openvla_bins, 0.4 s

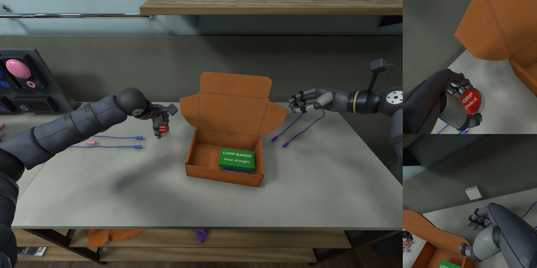R 302 -91 571, -87 31 38, 12 -62 78, 36, tips 15 21 124, 21 73 125, 4 73 126, -13 73 122, -28 75 109. L -148 -18 669, 0 70 71, -17 70 -69, 53, tips 15 -13 124, 21 -81 125, 4 -82 125, -12 -75 122, -27 -77 109. Base. Head 10 45. Camera 563, 0 -70 -71

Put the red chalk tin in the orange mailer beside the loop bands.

128 128 128 128 128 128 97 128 128 128 128 128 128 128 128 128 128 128 128 128 128 128 199 140 103 128 128 128 102 128 128 128 128 128 128 128 128 128 128 128 128 128 128 128 128 128 128 128 128
